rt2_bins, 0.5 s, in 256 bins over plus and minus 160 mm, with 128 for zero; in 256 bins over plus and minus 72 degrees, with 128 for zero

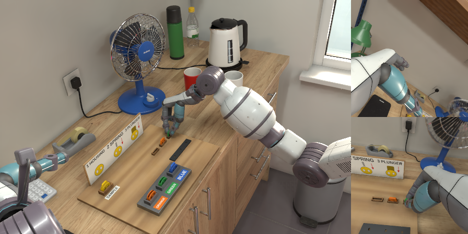R 832 -383 41, 11 39 -91, 94 -35 -4, 0, tips 21 48 153, 25 68 155, 9 54 84. L 814 241 456, 31 -87 -37, -94 -34 1, 119, tips 21 13 152, 30 -130 154, 6 -130 154. Camera 357 549 873, 35 -72 -60, -92 -38 -8

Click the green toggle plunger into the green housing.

0 119 152 153 128 124 129 254 128 128 128 128 128 128 128 129 124 128 128 128 128 128 128 0 128 128 128 128 128 128 128 128 128
